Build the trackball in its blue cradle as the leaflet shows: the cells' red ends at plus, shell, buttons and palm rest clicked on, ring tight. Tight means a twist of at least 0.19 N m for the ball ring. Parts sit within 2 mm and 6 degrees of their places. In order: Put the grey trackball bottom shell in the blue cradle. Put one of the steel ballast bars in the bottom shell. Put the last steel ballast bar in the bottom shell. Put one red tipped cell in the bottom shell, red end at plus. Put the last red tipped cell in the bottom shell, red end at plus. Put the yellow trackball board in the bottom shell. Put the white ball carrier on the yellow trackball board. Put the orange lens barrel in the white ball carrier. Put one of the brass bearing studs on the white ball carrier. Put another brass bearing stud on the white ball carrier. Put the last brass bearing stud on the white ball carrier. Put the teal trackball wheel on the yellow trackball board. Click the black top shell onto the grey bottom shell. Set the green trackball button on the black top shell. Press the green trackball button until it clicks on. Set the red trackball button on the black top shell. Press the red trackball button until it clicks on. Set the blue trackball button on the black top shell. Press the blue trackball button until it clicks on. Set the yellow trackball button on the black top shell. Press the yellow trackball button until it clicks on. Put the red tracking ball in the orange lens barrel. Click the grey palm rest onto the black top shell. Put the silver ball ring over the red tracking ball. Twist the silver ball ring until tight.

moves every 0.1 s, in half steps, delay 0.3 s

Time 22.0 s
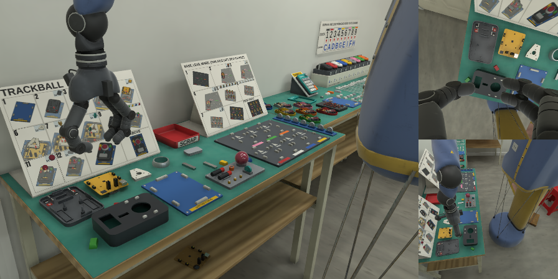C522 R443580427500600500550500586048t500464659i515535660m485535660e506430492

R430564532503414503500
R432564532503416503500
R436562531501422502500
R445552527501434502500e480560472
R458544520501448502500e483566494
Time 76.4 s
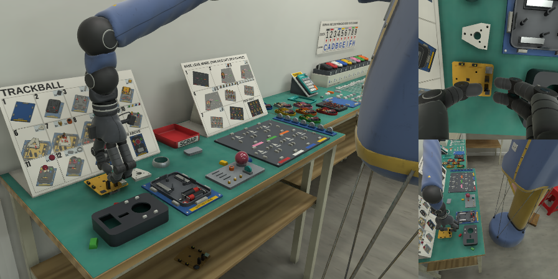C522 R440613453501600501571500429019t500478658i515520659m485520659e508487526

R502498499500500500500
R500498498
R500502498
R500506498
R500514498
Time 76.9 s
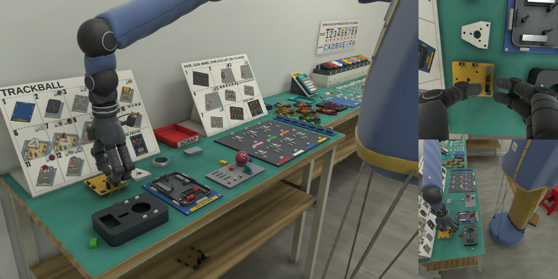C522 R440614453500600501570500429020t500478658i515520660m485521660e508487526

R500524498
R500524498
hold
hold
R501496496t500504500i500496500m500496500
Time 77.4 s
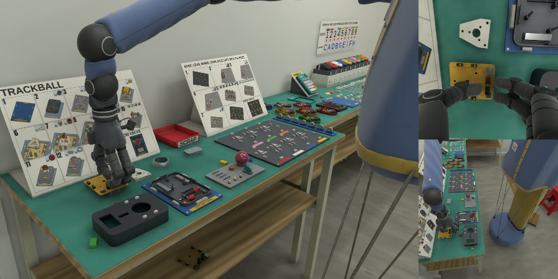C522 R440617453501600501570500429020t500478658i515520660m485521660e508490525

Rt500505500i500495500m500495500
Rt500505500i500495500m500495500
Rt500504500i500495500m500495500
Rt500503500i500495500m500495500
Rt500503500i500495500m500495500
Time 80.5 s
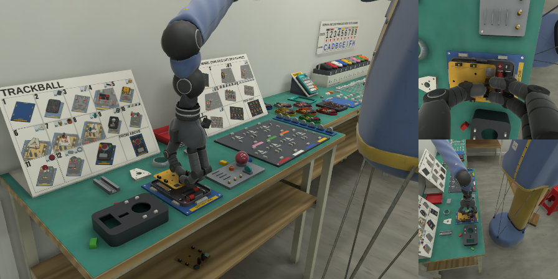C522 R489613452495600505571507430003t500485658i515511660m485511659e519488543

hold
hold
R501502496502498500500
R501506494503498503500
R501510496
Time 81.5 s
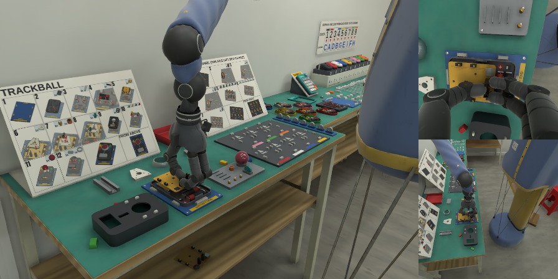C522 R489616451495600507572508431003t500485658i515511660m485511659e516482540

hold
Rt500506497i500496498m500497499
Rt500502499i500499499m500499499
Rt500499500i500501500m500501500
Rt500498500i500502500m500502500
Rt500497500i500503500m500503500
Rt500496500i500504500m500504500
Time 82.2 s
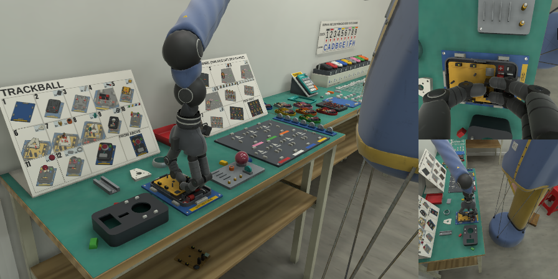C522 R489618452494600506572508431005t500484658i515512660m485511659e516484540

Rt500495500i500506500m500506500
Rt500498500i500505500
hold
hold
Rm500501500
hold
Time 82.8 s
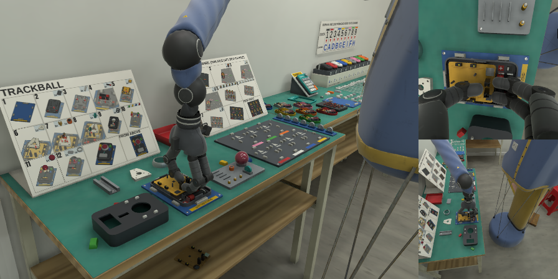C522 R489618452494600506572508431017t500479658i515518660m485518660e516484540

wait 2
R501492496
R501476496
R498462500500502500500t500496500i500505500m500504500
R490464506500516500500t500488500i500513500m500513500
R480472513498532500500t500484503i500516503m500516503
R463482524496554501500e517496523
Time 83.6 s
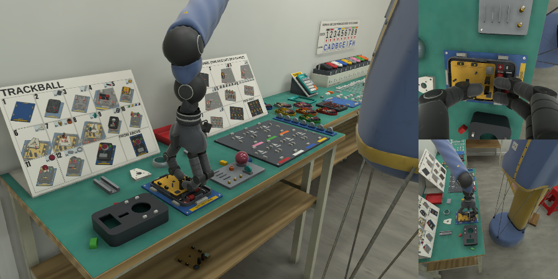C522 R489614451494600506571509430018t500479658i515519660m485519660e517483540

R448492532496572501500i500506502
R443502537496580501500t500498500
R443506537494584500500
R441510538495586503500e519530523
R441512538496584501500e511532513
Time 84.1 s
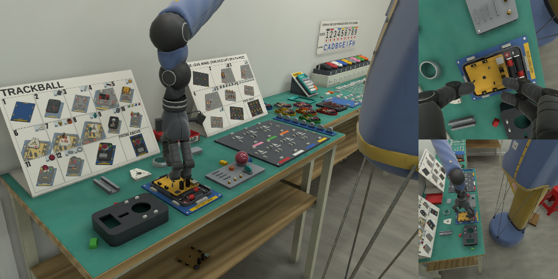C522 R478610459497600505524505403050t500462661i515535663m485536662e521482545

R441516536496582501500e510536511
R444520535498580501500e507540506
R453522531498570500500e505538503
R463524524498556500500e504534501
R475524516500538502500
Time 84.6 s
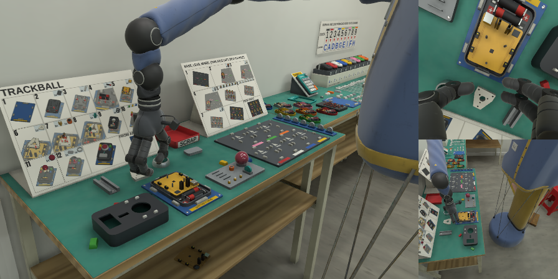C522 R462614470500600501447501415051t500462661i515536663m485536662e524491549

R485520509501522502500
R496512501502510500500
R499500498
hold
hold
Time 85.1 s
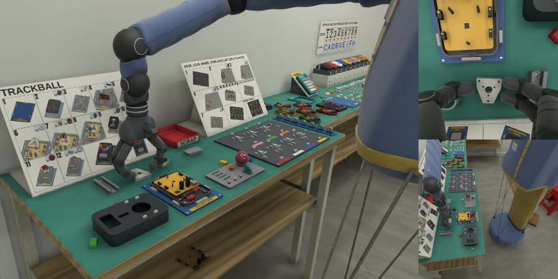C522 R455620475501600500422501437051t500462661i515536663m485536662e524497548

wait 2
R501500496
R501504496
R503510497
R502514499
R500508498
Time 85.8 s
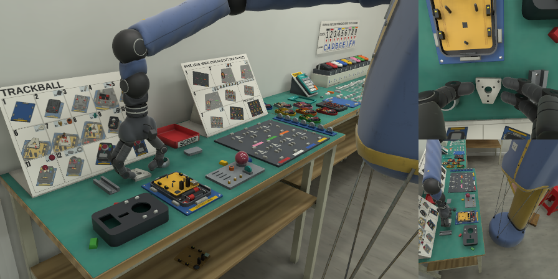C522 R455621474501600500422501437051t500462661i515536663m485536662e524497548

R500502498500500502500
R501498496
Rt500506498i500496498m500495498
hold
Ri500496498m500496498
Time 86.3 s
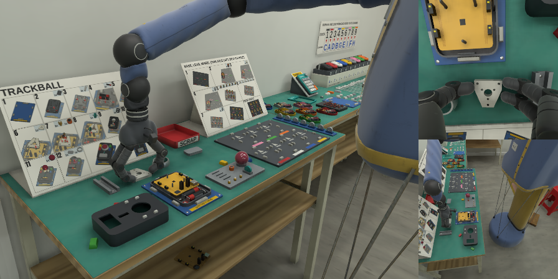C522 R455623474500600500422500437051t500462661i515536663m485536662e524499548

Rt500498500i500501500m500502500
Rt500501500i500499500m500501500
Rm500500499
Rt500502499
R500498498t500502498i500498499m500498499
Ri500498498m500499499
hold
Rt500503499i500497499m500498499
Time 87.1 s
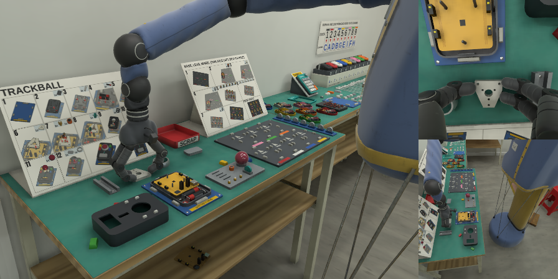C522 R455623474500600500422500437045t500466659i515534661m485533660e524499548

R500492498t500504498m500497499
R500482498
R510472494t500506498i500495499m500494499
R524460486500498500500t500507498e496456501
R549454469500496498500i500494498m500494498e496438501
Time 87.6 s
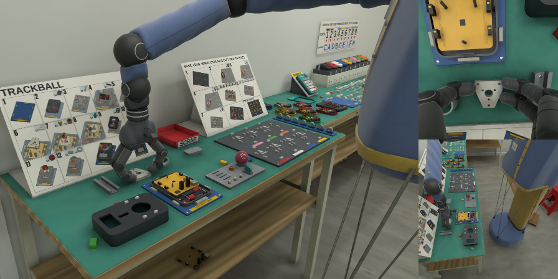C522 R455623474500600500422500437045t500466659i515533660m485533660e524499548

R577454450500494498500e501454504
R595468444500492500500e508484510
R595482444500492500500e498476500
R576498453500494498500e486466488
R547512469499496496500e489486487
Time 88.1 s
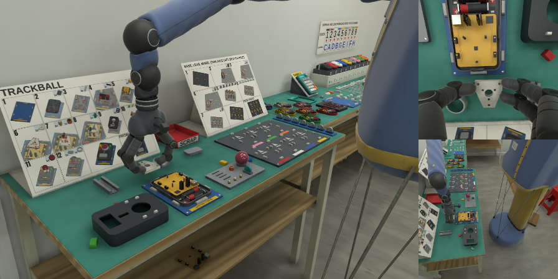C522 R466613468500600500424500435045t500466659i515533660m485533660e524488550

R523516483499498498500
R510510494
R504500499
hold
hold
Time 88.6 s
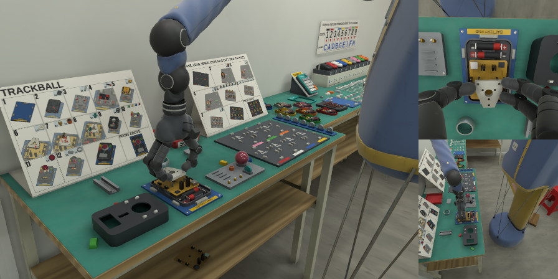C522 R483614458500600500427500432045t500466659i515533660m485533660e523484548

hold
R501502496500502500500
R501506496500506502500
R500510498
R500512498
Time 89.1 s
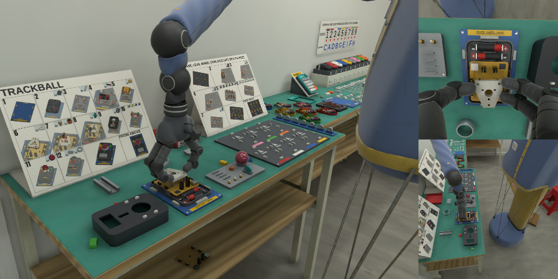C522 R483614458500600500427500432045t500466659i515533660m485533660e523485548

R500512498
R502512499
hold
hold
hold
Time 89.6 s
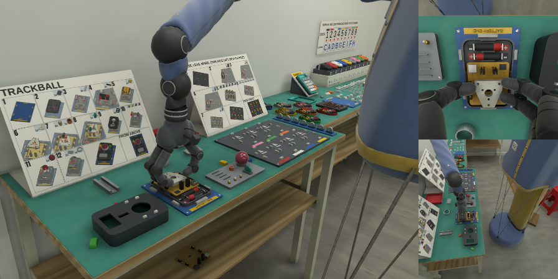C522 R483617458499600500425499433045t500466659i515533660m485533660e523487548

hold
Rt500506498i500496499m500495498
R501496496t500502500i500499500m500498500
R501494496t500499501i500501500m500501500
R500490498t500498503i500502502m500502501
R500484498
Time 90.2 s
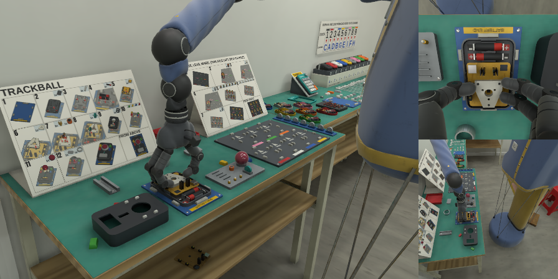C522 R483618458499600500425499433045t500466659i515533660m485533660e523488548

R502478499t500503498i500495499m500495499
R513474505500494500500t500512497i500489498m500489499
R525472517500484500500
R545476532500470500500t500511499i500489500m500490500e534472538
R567484546500456498500t500500499i500499499m500500499e545472549
